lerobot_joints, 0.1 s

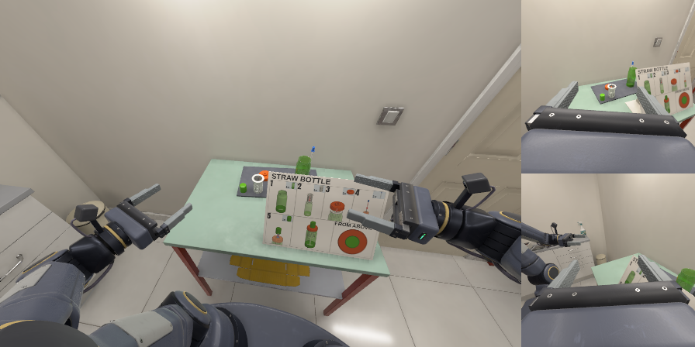R joints 13 -11 -3 119 68 82 70, 346 -132 400, 27 96 -7, 96 -27 -2, 110. L joints 67 -32 -9 139 76 84 50, 291 314 336, 95 -28 -10, -29 -95 -7, 110. Torso joints 516. Base. Camera 55 17 687, 73 17 -67, 22 -97 0
{"right_j1.pos": 12.9, "right_j2.pos": -11.1, "right_j3.pos": -3.0, "right_j4.pos": 118.8, "right_j5.pos": 67.6, "right_j6.pos": 81.6, "right_j7.pos": 69.6, "right_grip.pos": 100, "left_j1.pos": 66.8, "left_j2.pos": -32.5, "left_j3.pos": -9.2, "left_j4.pos": 139.4, "left_j5.pos": 75.5, "left_j6.pos": 83.7, "left_j7.pos": 50.2, "left_grip.pos": 100, "t1.pos": 515.5, "forward.pos": 0.0, "left.pos": 0.0, "turn_left.pos": 0.0}

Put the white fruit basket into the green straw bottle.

{"right_j1.pos": 12.8, "right_j2.pos": -11.5, "right_j3.pos": -3.0, "right_j4.pos": 119.1, "right_j5.pos": 67.6, "right_j6.pos": 81.6, "right_j7.pos": 69.6, "right_grip.pos": 100, "left_j1.pos": 66.8, "left_j2.pos": -32.4, "left_j3.pos": -9.6, "left_j4.pos": 139.3, "left_j5.pos": 75.3, "left_j6.pos": 84.2, "left_j7.pos": 50.1, "left_grip.pos": 100, "t1.pos": 515.5, "forward.pos": 12.3, "left.pos": -6.3, "turn_left.pos": 1.9}
